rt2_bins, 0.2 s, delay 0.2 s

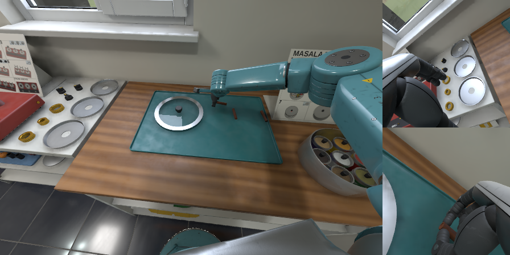R 667 -234 40, 6 -1 -100, 88 -47 6, 1, tips 18 34 106, 19 57 108, 6 44 64. L 387 416 398, 0 0 -100, -100 0 0, 96, tips 15 12 123, 21 -106 124, 4 -106 125. Base. Head -11 50. Camera 169 -15 494, 62 -13 -77, -20 -98 0

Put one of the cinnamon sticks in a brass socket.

0 107 97 132 137 120 103 254 128 128 128 128 128 128 128 128 128 128 128 128 128 128 128 0 128 128 128 128 128 128 128 128 128 128 128 128 128 128
